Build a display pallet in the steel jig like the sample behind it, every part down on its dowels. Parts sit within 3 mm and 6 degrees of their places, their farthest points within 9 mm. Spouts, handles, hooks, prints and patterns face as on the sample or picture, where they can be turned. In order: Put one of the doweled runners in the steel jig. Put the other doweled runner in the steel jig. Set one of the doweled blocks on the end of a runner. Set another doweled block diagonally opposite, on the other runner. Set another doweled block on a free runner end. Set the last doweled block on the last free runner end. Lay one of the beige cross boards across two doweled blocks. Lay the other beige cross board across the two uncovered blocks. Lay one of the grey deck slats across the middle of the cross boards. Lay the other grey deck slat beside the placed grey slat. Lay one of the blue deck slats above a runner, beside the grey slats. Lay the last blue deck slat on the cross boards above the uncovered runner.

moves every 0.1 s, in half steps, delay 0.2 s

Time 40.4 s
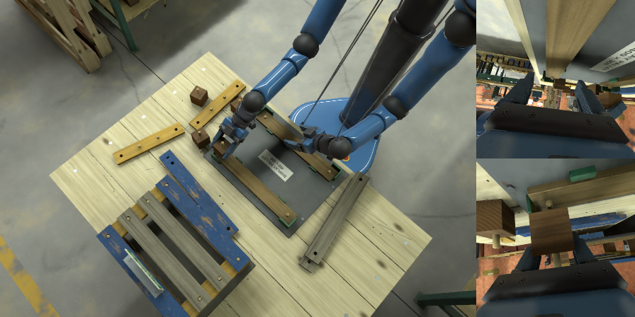C567 R478809389445562444571500429057e561773484 L550813410446565553430500429081e643791427

hold
hold
hold
R502498500
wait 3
R500502500500498500500
R500508498
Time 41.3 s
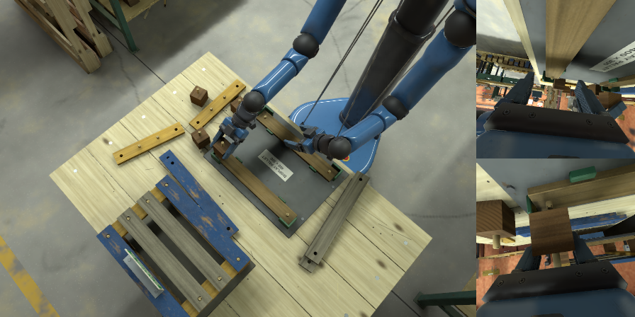C567 R478809389445562444571500429057e561774484 L550813410446565553430500429081e643791427

R500514498
R500520500
R500526500
R500526500
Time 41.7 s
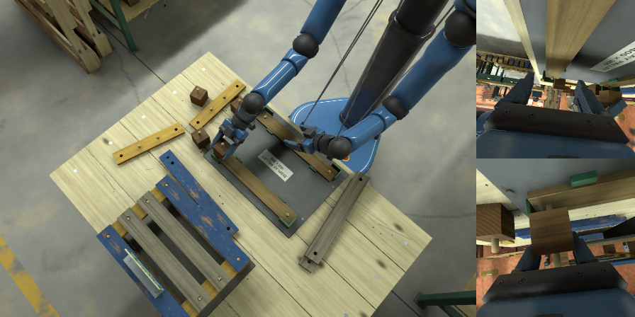C567 R478812389445562444571500430057e561773484 L550813410446565553430500429081e643791427

R502524500
R502526502
R502528502
R500526502
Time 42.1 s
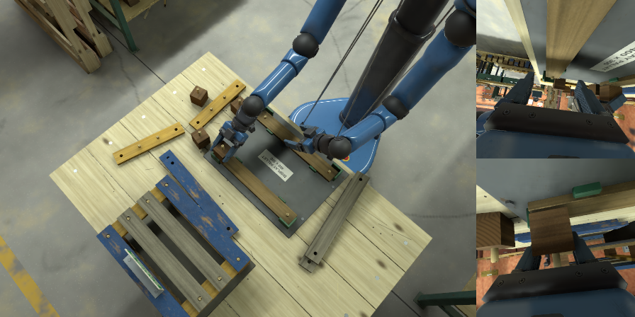C567 R478816389445561443571500430057e560773483 L551813410446565553430500429081e643791427

hold
hold
R502516502
R502510502
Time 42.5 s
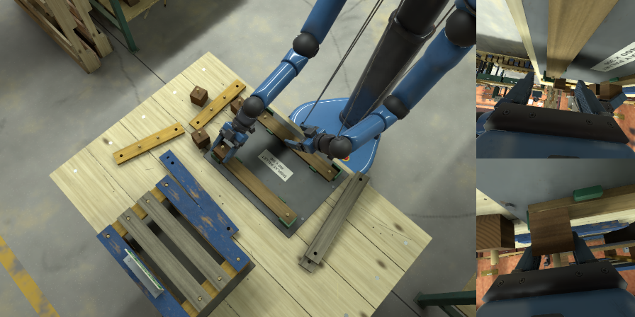C567 R478816389445561444571500430057e560772483 L551813410446565553430500429081e643791427

R502504502
R502502502
R502500502
hold
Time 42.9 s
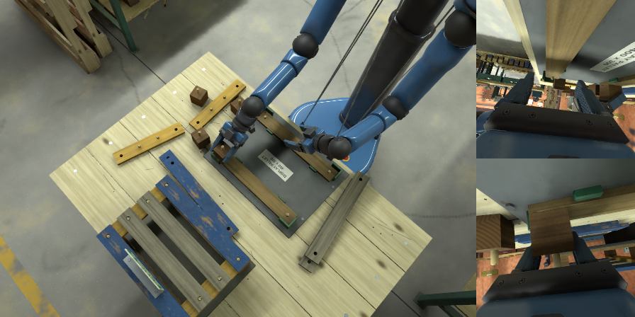C567 R478817389445562444571500430057e561773483 L550813410446565553430500429081e643791427

hold
hold
R500500500500500500524
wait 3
R500500500
hold
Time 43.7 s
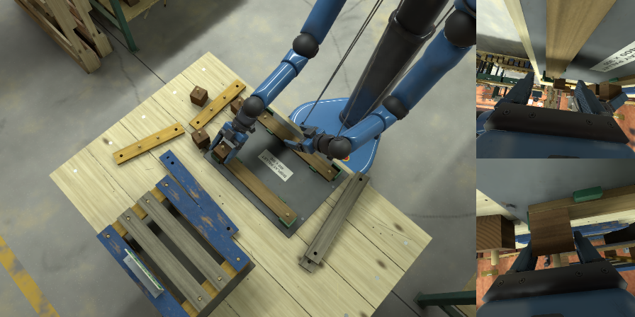C567 R478817389445562444571500430077e561773483 L550813410446565553430500429081e643791427

R500494502
R500486502
R500468500
R500446500
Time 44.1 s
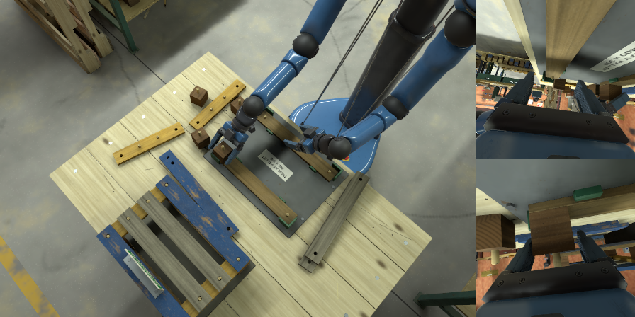C567 R478816389445562444571500430081e561773483 L550813410446565553430500429081e643791427

R500424504 L496498504
R498410510 L490498508
R492404520500502500500 L474494519500500502500
R485408536500504500500 L453490533502502502500
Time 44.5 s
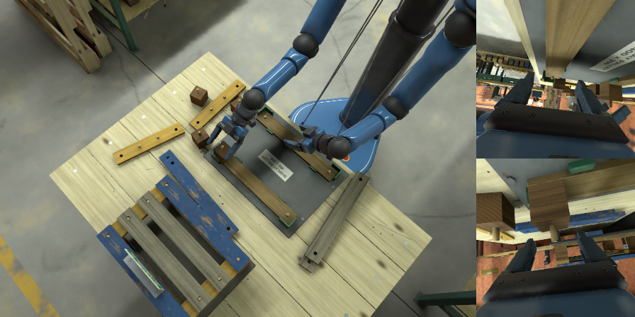C567 R478800390445562444571500430081e561773484 L549813410446565553430500429081e643791427

R477428555500508500500 L433486547
R468458575500510500500 L421484556502502500500
R464480591500512500500 L415482560500502502500
R462488595500512500500 L413480560500504502500
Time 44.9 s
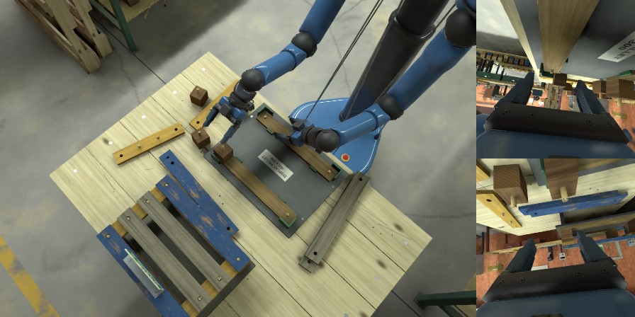C567 R474785399442562446568500427081e559774486 L538811418446564555429500430081e638789427

R462490595498512500500 L411480560502504502500
R464490595500514500500 L411484560502502502500
R464492593500514500500 L415488558502502502500
R464490589500512500500 L419492556502502502500
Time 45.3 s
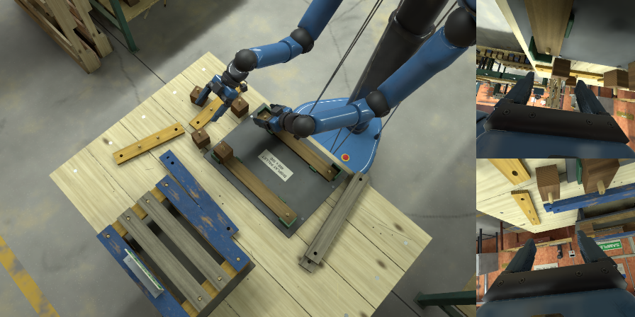C567 R466783420438561451561499421081e558778495 L519807432447563557427500432081e625784427

R470494579500510500500 L429502548
R477494561500508500500 L447512537500500502500
R485496540500506500500 L468516521
R494496520 L486512508
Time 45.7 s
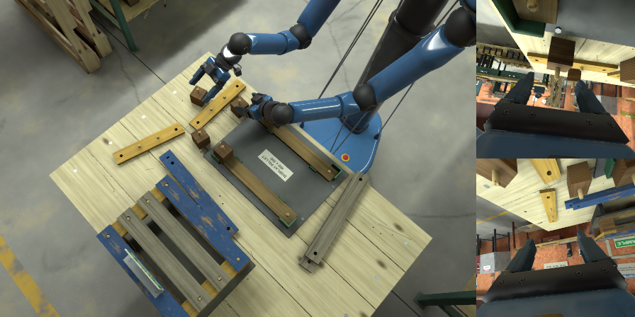C567 R459781439434561457554499416081e558781502 L502807443447562558426500433081e611777429

R498498508 L498506500
hold
hold
L500500500
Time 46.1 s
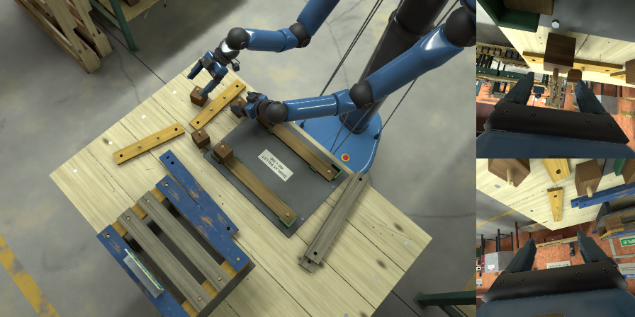C567 R457780443433561458553499415081e557781504 L499809445447562558426500433081e608775430

hold
hold
hold
L496502504
L490506512
